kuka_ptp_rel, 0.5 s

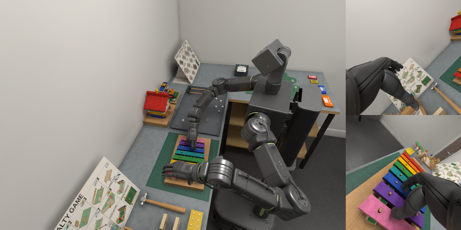R joints 69 11 -91 92 86 -53 -28, 387 135 861, 1 -1 -100, -25 97 -1, 51, tips 14 4 103, 19 72 107, 6 64 104, -8 34 56, -18 33 50. L joints 105 128 -68 112 109 -69 -15, 280 552 1179, 35 0 -94, -94 0 -35, 81, tips 13 10 103, 18 -89 104, 3 -90 105, -11 -90 102, -24 -88 86. Torso joints 719. Base. Camera 65 919 1845, 38 -65 -66, -89 -45 -7

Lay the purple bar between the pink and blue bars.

R: PTP_REL {A1 2.76, A2 1.73, A3 1.67, A4 2.19, A5 1.78, A6 -1.97, A7 2.29}
R: GRIP(35.8)
R: SET_thumb({thumb_x -1.2, thumb_y 12.3, thumb_z 1.8})
R: SET_index({index_x 1.4, index_y 2.0, index_z -2.4})
R: SET_middle({middle_x -1.0, middle_y -2.7, middle_z 1.4})
L: PTP_REL {A1 0.04, A2 0.11, A3 -0.08, A4 0.12, A5 0.00, A6 0.06, A7 -0.02}
